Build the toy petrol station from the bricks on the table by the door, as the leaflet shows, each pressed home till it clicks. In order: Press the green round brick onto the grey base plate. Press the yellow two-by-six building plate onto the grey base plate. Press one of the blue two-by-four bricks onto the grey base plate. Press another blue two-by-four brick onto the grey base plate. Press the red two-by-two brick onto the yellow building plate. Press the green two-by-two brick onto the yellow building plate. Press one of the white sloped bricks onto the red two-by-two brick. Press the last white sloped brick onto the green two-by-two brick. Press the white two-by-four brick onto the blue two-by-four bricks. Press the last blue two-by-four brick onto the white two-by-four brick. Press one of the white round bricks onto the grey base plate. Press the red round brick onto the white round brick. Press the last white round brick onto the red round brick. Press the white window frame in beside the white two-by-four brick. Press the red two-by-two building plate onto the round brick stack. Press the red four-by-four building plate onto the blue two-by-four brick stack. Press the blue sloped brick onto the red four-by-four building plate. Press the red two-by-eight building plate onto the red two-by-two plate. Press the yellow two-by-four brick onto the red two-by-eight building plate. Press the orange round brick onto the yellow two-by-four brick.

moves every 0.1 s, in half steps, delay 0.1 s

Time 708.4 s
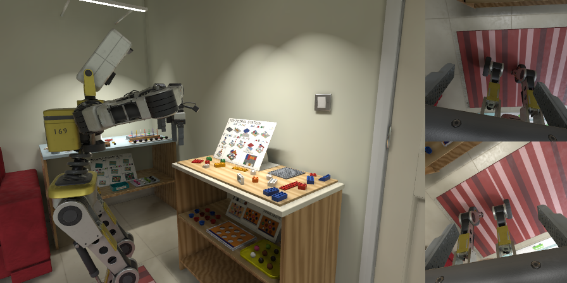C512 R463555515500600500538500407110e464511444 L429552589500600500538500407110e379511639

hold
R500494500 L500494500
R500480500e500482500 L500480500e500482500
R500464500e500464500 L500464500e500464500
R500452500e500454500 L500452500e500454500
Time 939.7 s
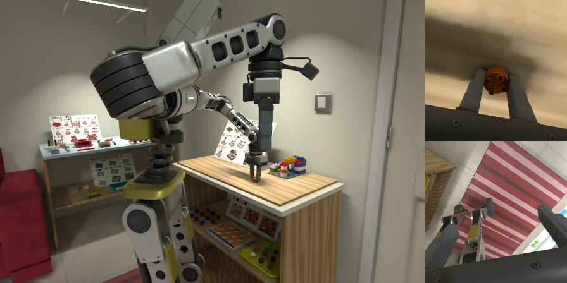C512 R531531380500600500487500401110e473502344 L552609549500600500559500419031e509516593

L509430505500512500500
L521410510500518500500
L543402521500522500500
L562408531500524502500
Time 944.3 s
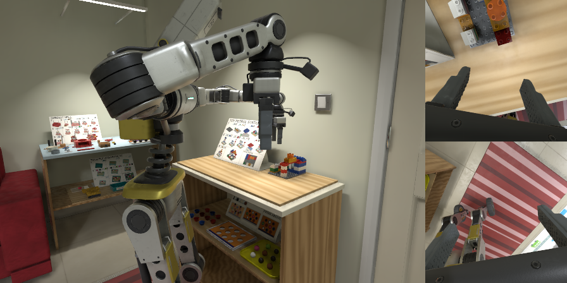C512 R530531380500600500487500401110e474502344 L578566564499600501512501401071e513506592

L492502497
hold
hold
hold
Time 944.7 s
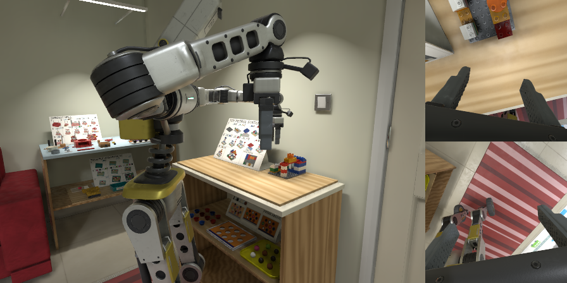C512 R530531380500600500487500401110e474502344 L577566563499600500512500401071e512507592

hold
hold
hold
hold
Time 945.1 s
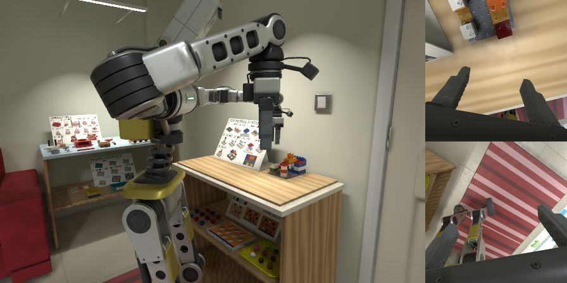C512 R530531380500600500487500401110e474502344 L577566563499600500512500401071e512507592

hold
hold
hold
hold
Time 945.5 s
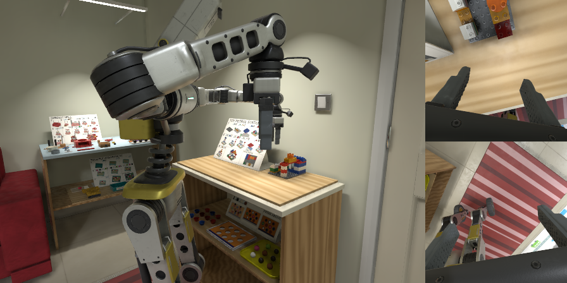C512 R530531380500600500487500401110e474502344 L577566563499600500512500401071e512507592

done
